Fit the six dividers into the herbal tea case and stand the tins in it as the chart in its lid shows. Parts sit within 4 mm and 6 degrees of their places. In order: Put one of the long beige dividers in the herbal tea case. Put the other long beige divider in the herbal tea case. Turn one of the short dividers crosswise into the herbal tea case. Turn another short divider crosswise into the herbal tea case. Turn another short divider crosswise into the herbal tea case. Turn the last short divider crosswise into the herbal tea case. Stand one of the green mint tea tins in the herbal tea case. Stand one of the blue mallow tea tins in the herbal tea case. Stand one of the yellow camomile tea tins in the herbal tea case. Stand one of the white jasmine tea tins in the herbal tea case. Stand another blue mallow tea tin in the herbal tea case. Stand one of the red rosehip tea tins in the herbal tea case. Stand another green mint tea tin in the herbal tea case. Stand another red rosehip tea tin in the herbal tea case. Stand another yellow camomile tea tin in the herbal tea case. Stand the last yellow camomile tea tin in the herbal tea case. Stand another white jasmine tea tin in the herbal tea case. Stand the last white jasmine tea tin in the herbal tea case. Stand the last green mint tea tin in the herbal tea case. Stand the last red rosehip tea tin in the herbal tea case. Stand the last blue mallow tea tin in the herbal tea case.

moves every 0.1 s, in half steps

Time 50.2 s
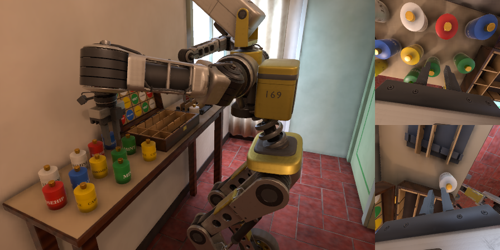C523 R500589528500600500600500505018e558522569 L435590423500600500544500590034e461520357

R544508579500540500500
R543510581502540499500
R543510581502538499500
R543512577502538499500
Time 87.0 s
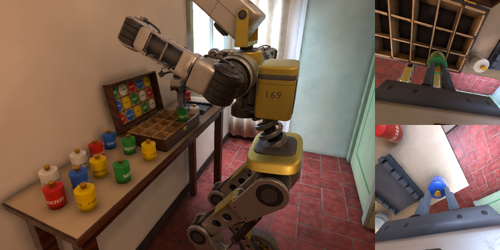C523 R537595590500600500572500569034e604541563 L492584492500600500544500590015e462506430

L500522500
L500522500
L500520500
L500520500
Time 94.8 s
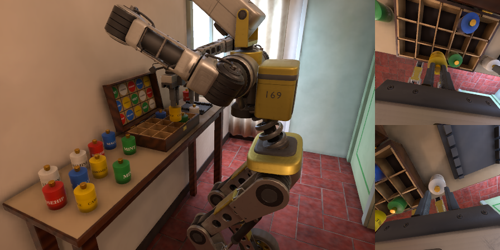C523 R506590526499600500560501580034e563523570 L486577478500600499545501589015e459501415

L500522504e498508510
L499514498
L500506500
hold
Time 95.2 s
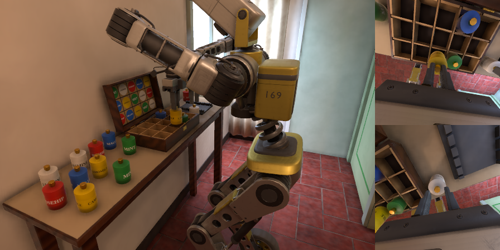C523 R506590526500600500560500580034e563523570 L486581479500600500545500589015e459502417

hold
hold
R500510500 L500504500
R498520501 L500508500
R498524501 L500516500
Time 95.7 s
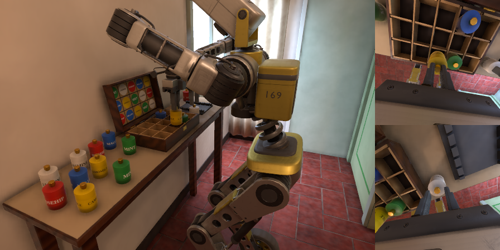C523 R506592526500600500560500580034e562524570 L486582479500600500545500589015e459502417

R498522501 L499520498499500498500
R500514500 L501522497
L500522500
L500520500
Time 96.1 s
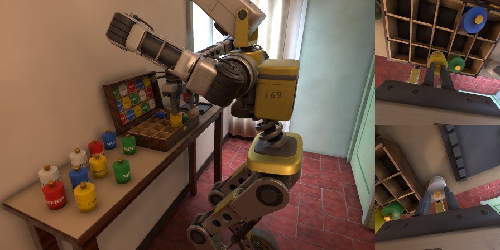C523 R506595526500600500560500580034e562525570 L486586479500600500545500589015e458505418

L500520500
L500520500
L500520500
L500518500
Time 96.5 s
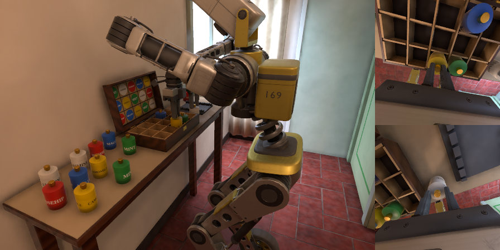C523 R506595526500600500560500580034e562525570 L486591479500600500545500589015e457507419

L500518500
hold
hold
hold
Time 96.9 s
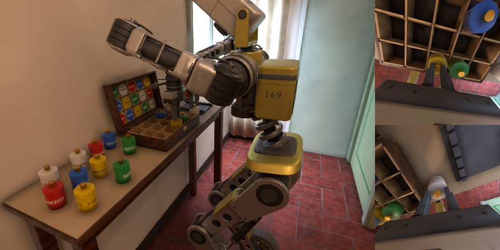C523 R506595526500600500560500580034e562525570 L486593479500600500545500589015e457508420

R500500500500500500466 L500502500500500500519
hold
hold
hold
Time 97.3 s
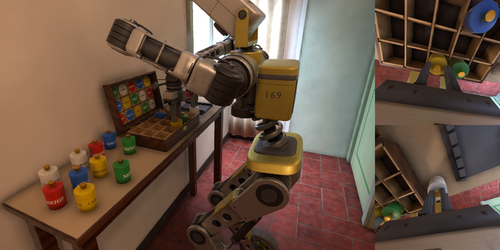C523 R506595526500600500560500580015e562525570 L486593479500600500545500589034e457508420

R500488500 L500488500
R499468498 L498466501
R496444491 L486446494504502503500e505470470
R491422478 L463436480505506506500e503464447
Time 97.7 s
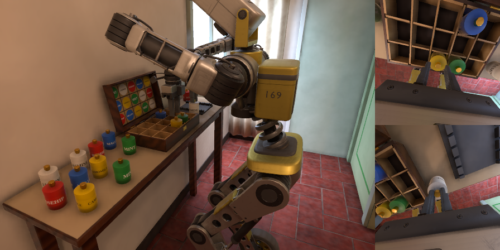C523 R506586525500600500560501580015e562523570 L484585478499600501546499589034e457505417

R484420454 L441448467507510510500
R476438429e436448474 L422476456508514512500
R470468419e420454466 L411498451510516515500
R471496420e420468464 L406508451510516515500
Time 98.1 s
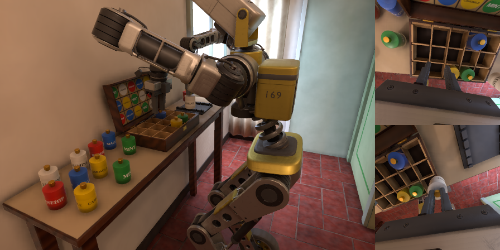C523 R500576510500600500560500580015e550513565 L466581469490599509555498583034e455503400

R480516443 L407512453512516514500
R491528473 L407512453512516514500
R497526495 L407512453510516515500
R501516502500500500500 L408512454510516515500
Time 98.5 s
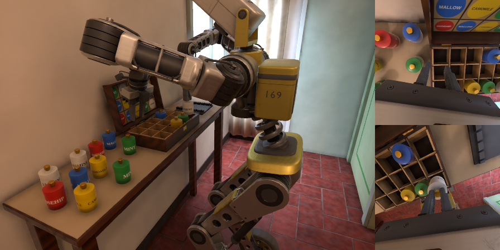C523 R498580505500600500560500580015e541512562 L446583459482597518565498576034e454509381

R501506502 L406512460510516515500e510526435
R500502500 L403510463510514515500
L407508479508510512500
L415510500504506507500
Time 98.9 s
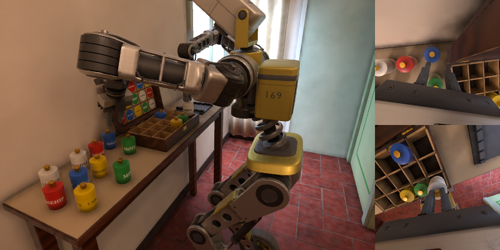C523 R499581505500600500560500580015e541513562 L426585452475593527572499570034e456515370

L437514513
L470520513
L492520506
hold
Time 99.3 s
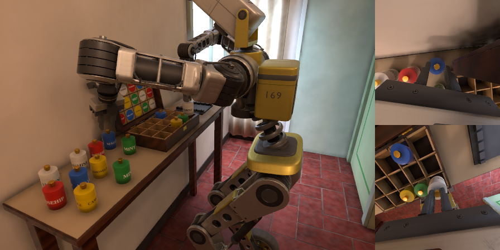C523 R498581505500600500560500580015e541513562 L420589454475593527572500569034e454518373

L500502500
hold
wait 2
R500504500 L500510500
R500508500 L500518500
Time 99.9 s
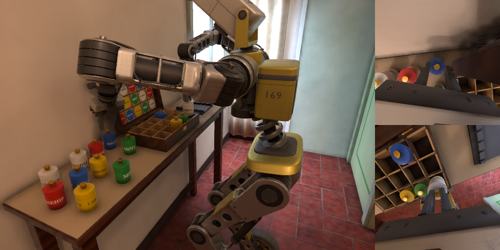C523 R498581505500600500560500580015e541513562 L420590454474593527572500569034e453518373

R500516500 L500524500
R500520500 L500522500
R502522499 L500514500
R502522499
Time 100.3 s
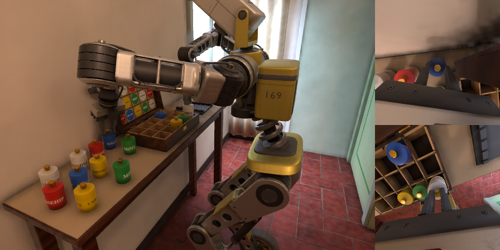C523 R498585505500600500560500580015e540515562 L420594454474593527572500569034e453520374

R500520500
R500520500 L500500500
R500520500
R500520500
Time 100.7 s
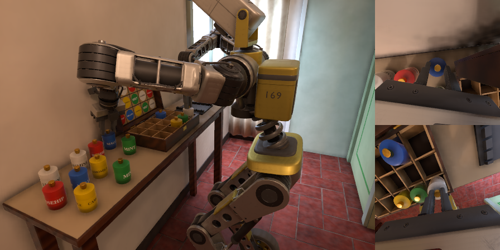C523 R499590505500600500560500580015e539517562 L420594454474593527572500569034e453520374

R500520500e495502498
R500518500
hold
hold
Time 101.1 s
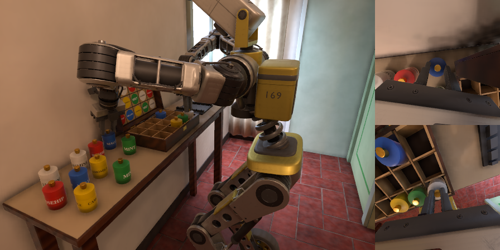C523 R499593505500600500560500580015e538518562 L420594454474593527572500569034e453520374

hold
R500502500500500500519 L500500500500500500466
hold
hold
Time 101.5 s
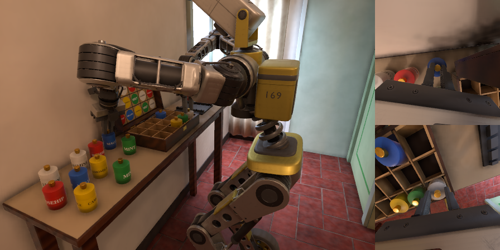C523 R499593505500600500560500580034e538518562 L420594454474593527572500569015e453520374

hold
R500486500 L500488500
R501462502 L500466500e506480495
R500444518 L507438496e513470487
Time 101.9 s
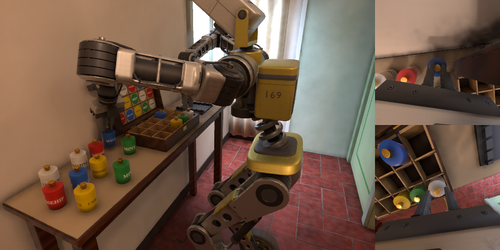C523 R499588505500600500560500580034e539517562 L420589454474593527572500569015e453518374

R500436545501502502500 L521416489e521466474
R498448572503504501500 L548424489e521472471
R498474595504506503500 L580456494e519476475
R499496606 L600484504500498500500e513476491
